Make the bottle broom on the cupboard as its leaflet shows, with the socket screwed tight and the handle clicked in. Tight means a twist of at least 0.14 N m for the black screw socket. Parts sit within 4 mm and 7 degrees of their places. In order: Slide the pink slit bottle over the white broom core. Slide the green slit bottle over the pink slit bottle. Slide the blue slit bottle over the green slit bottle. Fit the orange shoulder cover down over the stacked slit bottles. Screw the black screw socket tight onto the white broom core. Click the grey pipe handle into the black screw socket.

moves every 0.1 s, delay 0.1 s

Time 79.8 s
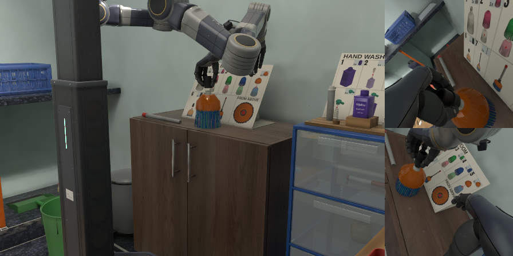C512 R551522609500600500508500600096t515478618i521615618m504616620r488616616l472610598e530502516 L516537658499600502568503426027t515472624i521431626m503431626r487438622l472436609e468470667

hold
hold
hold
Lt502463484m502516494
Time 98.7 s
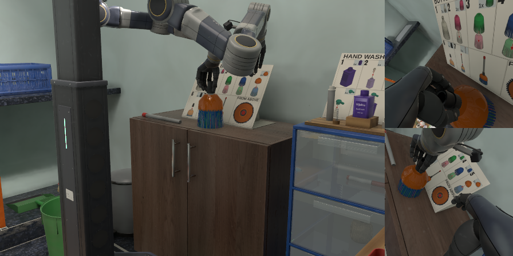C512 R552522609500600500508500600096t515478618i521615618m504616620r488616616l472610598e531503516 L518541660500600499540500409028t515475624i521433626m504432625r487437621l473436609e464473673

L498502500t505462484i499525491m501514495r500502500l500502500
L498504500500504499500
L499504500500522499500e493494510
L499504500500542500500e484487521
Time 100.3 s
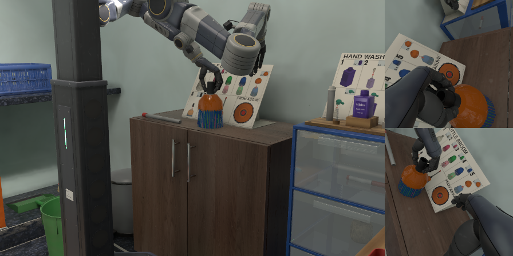C512 R551522609500600500508500600096t515478618i521615618m504616620r488616616l472610598e530503516 L517542659501600500401501511026t514474623i523433626m504432625r487440621l473438609e434448695

L497504500500520500500t507463484e487529512
L497504501500521501500e481547515
Re501501501 L497504501500526501500e481562512
L497504500500530501500i496526490e489561504
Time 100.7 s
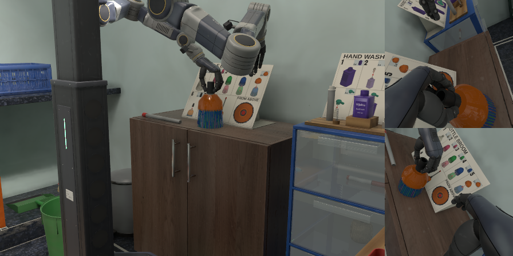C512 R551522609500600500508500600096t515478618i521615618m504616620r488616616l472610598e531503516 L517542659500600500409500541026t516474624i524433626m504432625r487440621l473438609e427465701

L497504500499532500500e499554496
L497504501500539500500e512545489
L496505502501547501500e529529483
L497505502500552501500t500463484i502526490e542512478
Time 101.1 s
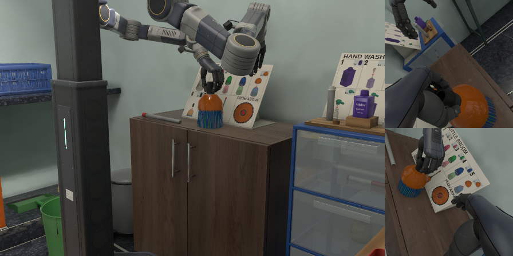C512 R551522609500600500508500600096t515478618i521615618m504616620r488616616l472610598e530503516 L517542659501600500436501577026t520474624i517432626m503434625r487440621l473438609e428481699

L498505501500553500500e550499474
L498505502500553500500t498463484e554494467
L498505502501554500500e555489460
L499505502501554500500t496463484e553488452
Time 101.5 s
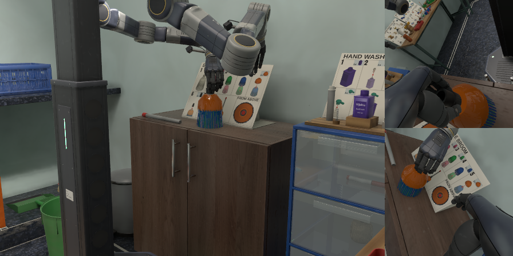C512 R551522609500600500508500600096t515478618i521615618m504616620r488616616l472610598e530503516 L517542660501600499508501600026t521474623i517432625m503434625r487440621l473438609e447482688

L499504502501552500500e548492448
L499504501501535501500
L499504500501514501500t497464485
hold
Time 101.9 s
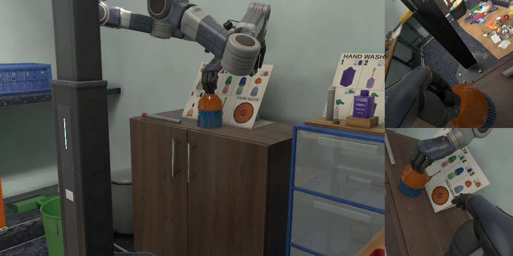C512 R552522609500600500508500600096t515478618i521615618m504616620r488616616l472610598e531503516 L517542660500600499570500572026t518474624i517432625m503433625r487440621l473438609e465477670

hold
L499503500t499468488i503524492m501512496
L499502500t500486497i501510498m501505499
Lt502500500i499499500m500501500
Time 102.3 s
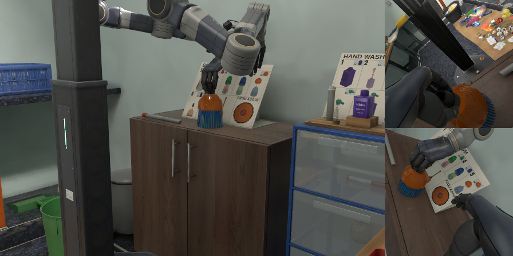C512 R551522609500600500508500600096t515478618i521615618m504616620r488616616l472610598e530503516 L517542660500600499571500570027t515474624i520432626m503432626r487440621l473438609e466477669

L498501500t502501500i497498500m500499500r500498500l500498500
L498500501t502502500i499496500m500497500r500496500l500496500
L498499502500496499500t501503500i499496500m500496500r500495500l500495500
L497499501500478499500t500510499i500490499m500490499r500486500l499485500
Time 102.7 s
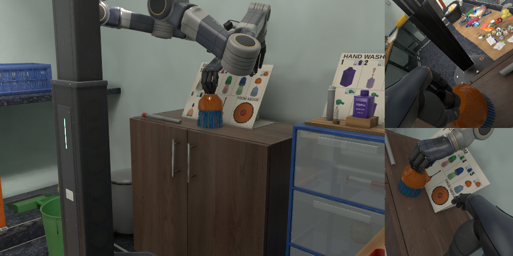C512 R552522609500600500508500600096t515478618i521615618m504616620r488616616l472610598e530503516 L517542661500600500571500570033t516477624i518429626m503429626r487437621l473435609e465477670

L497499499500459500500t499511500i501489499m500489499r500487501l499484501e468505539
L496499499500450500500i503493500m501493500r500487500l500486500
L496499499499447500500t499503501r500492500e450508543
L498498499499447499500e447506537
